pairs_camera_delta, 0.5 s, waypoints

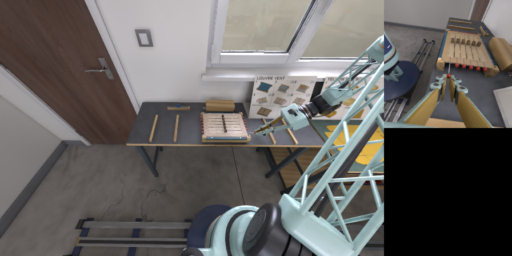R 439 29 836, -71 45 55, 1 -77 64, 11. Base. Head 0 50. Camera 707, 0 -64 -77

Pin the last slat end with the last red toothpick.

position x=-14 y=+0 z=-1 rotation rx=+0.0 ry=-0.1 rz=+0.1 grip=-11 | base forward=+0 left=+0 turn_left=+0.0
